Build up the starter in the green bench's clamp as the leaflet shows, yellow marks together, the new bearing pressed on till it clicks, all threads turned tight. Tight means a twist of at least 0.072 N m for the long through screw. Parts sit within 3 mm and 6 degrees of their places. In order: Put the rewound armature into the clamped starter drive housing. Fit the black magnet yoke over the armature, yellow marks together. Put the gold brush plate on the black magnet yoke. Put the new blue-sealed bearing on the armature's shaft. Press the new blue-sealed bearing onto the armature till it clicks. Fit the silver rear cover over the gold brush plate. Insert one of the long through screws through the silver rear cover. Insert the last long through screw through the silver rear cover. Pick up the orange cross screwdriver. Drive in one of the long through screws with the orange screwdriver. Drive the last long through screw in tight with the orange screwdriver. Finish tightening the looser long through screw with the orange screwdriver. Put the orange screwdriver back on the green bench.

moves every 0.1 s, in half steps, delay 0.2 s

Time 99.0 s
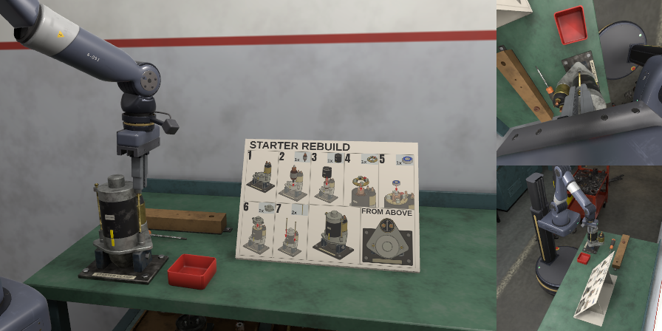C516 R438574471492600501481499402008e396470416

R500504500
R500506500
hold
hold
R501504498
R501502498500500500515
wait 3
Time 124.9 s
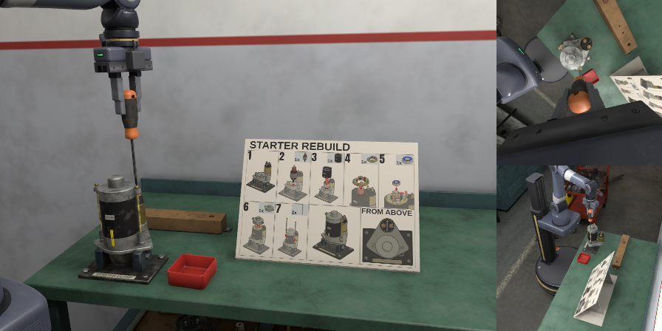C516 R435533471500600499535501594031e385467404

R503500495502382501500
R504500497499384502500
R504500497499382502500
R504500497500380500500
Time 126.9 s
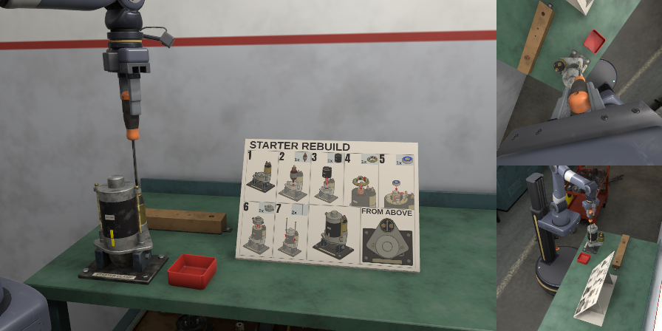C516 R436534471499600500565500424031e385467405

hold
hold
R503506499500550500500
R504506497498600499500
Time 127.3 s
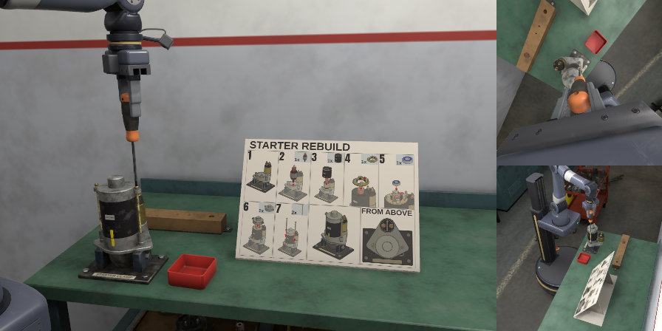C516 R436534471499600500565500424031e385467405

R502506496498618499500
R502506496499618497500
R500506496499620497500
R501506494498620499500
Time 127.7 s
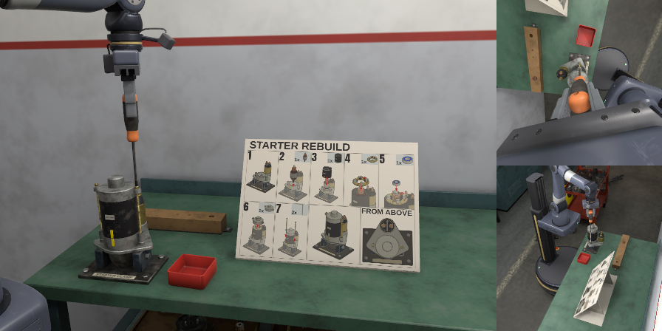C516 R437534471499600500502500400031e385467405

R501506494500618500500
R500506496498622499500
R499506497498620499500
R497506496498622499500
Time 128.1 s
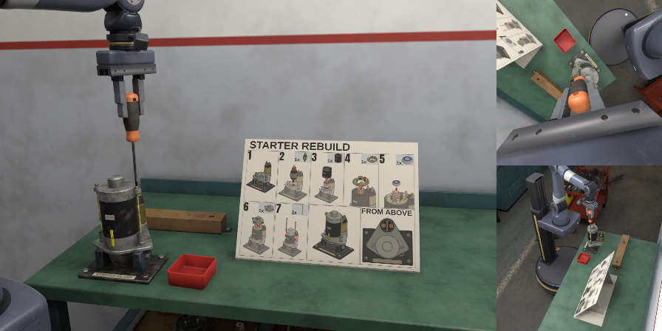C516 R437534470499600500424500435031e385467404

R497506496498620499500
R496506498498622499500
R498506499498620499500
R498506499498620499500
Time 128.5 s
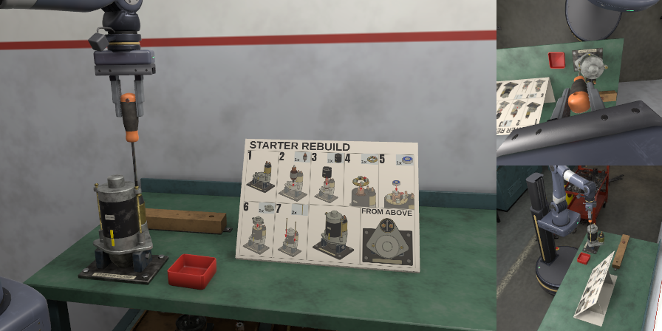C516 R436534470500600500402499519031e384467403

R498506499498618499500
R497506501498620499500
R499506502498622499500
R499506502498620499500
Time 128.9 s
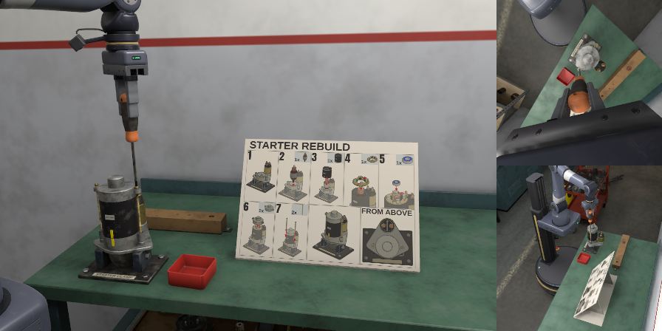C516 R435534470500600500443500582031e384467403

R501506503498620499500
R502506501498620499500
R502506501500622500500
R502506501500612500500
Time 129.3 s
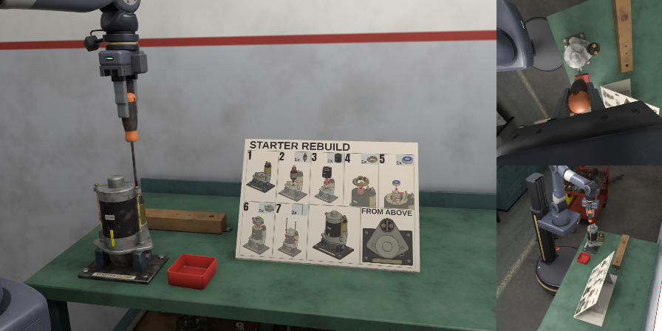C516 R435535471500600500539500592031e385467404

R502498501498570499500
R500492500498518499500
R499490497500456500500
R498492495500408500500
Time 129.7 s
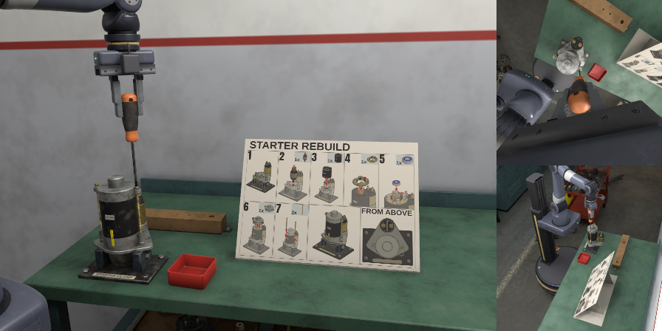C516 R436534471500600499586501552031e385467404

R500496496499386502500
R500500496499382502500
R500500496501382503500
R500498496501384503500
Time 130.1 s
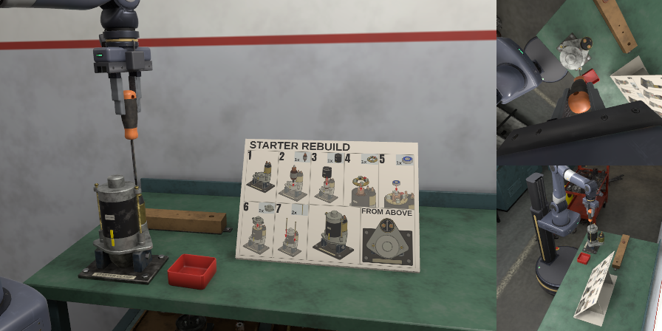C516 R435533471500600499545501589031e385467404

R502500496500382500500
R504500497500380500500
R504498497499382502500
R504498497499382502500
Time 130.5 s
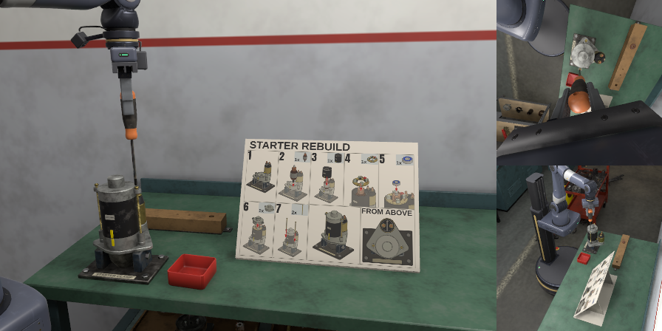C516 R435533470500600499459501591031e384467403

R504500497502382501500
R503500499502380501500
R504500500500382500500
R504500502500384500500
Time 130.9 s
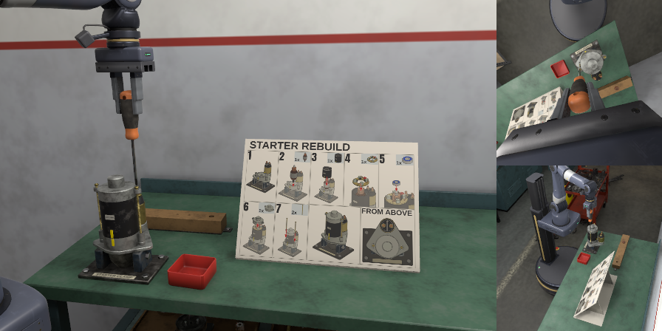C516 R436533470500600500401500514031e384467403

R504498502499384502500
R502498501499382502500
R502500501502382501500
R501500503502384501500
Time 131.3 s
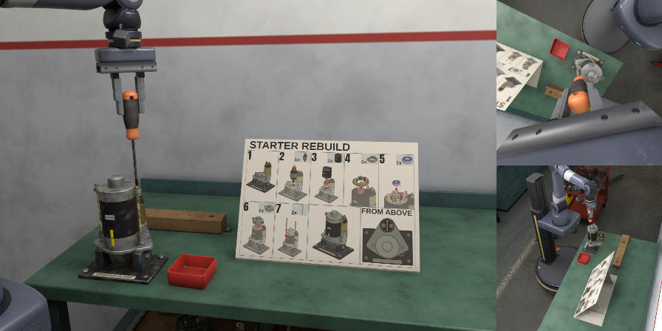C516 R437533470500600499427499432031e385467404

R501498503500384500500
R498498504500382500500
R499500502501382503500
R499502502501392503500
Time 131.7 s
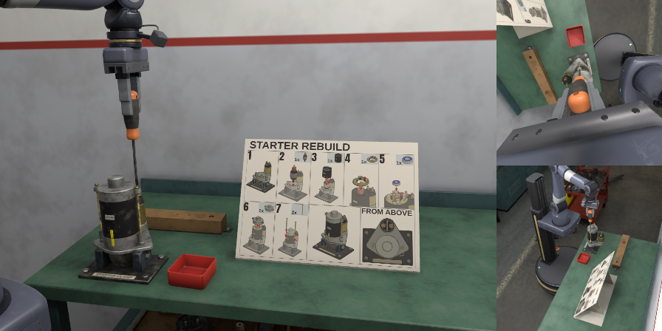C516 R437533471500600499507499400031e385467405

R500508500500434500500
R498514499500474500500
hold
hold
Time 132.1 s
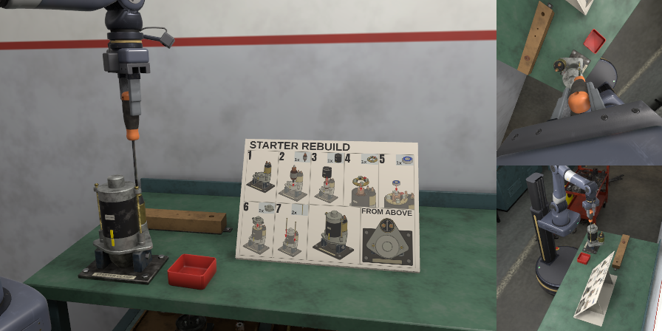C516 R437534471499600499565500424031e386467405

hold
R501506498500550500500
R502506496500600500500
R502506496500620500500
